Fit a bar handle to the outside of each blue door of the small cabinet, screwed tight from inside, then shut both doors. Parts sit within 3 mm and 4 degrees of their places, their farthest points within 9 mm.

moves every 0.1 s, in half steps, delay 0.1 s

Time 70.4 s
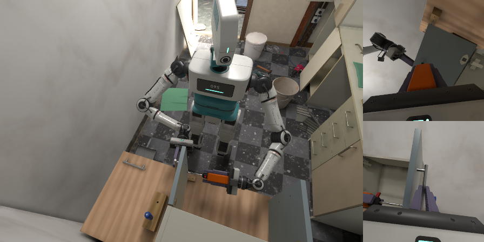C556 R477729338482474405402498519011e426728440 L511746331402499521482550415042e621735377

hold
hold
hold
hold
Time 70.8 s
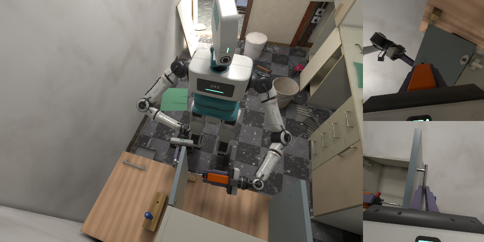C556 R477729338482474405402498519011e426728440 L511746331402499521482550416042e621735377

L465496526
hold
hold
L463494525
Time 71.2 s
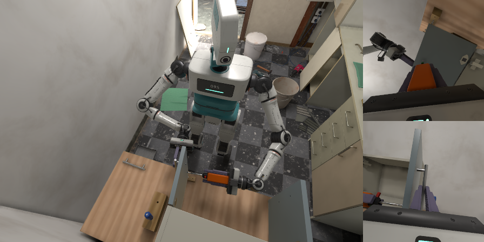C556 R477729338482474405402498519011e426728440 L511746331402499521482550416042e621735377

hold
L462494526
hold
hold
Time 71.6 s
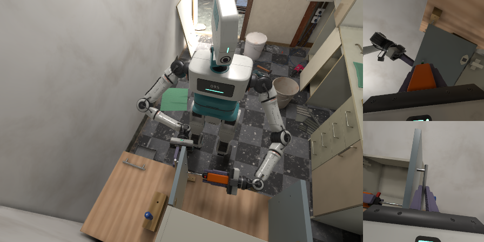C556 R477729338482474405402498519011e426728440 L511746331402499521482550416042e621735377

hold
hold
hold
hold
